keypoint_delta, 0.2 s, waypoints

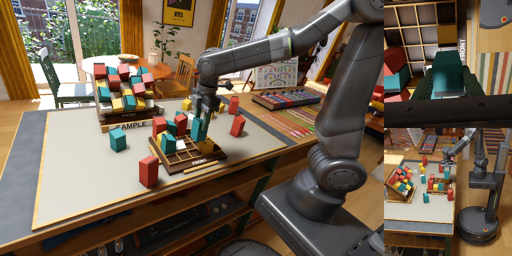R 79 334 595, 0 100 1, 51 0 -86, 44. Base. Camera 515, 7 51 85, 99 -14 0

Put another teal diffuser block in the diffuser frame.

R499503499505500489492499507 B500500500
